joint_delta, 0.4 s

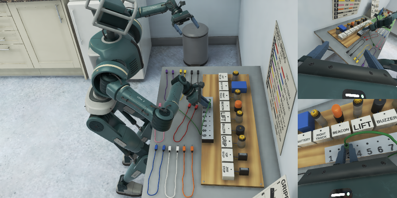R joints 76 37 -96 118 -150 81 -89, 496 -105 65, 68 0 -73, -1 -100 -1, 12. L joints -45 68 55 110 -46 63 -61, 390 377 225, 53 -76 -39, -82 -57 0, 110. Torso joints 310. Base. Camera 474 -1378 1293, -16 72 -67, 99 12 -11

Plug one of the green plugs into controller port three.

R488497492487489488503488 L500503498498501499500500 B500500500
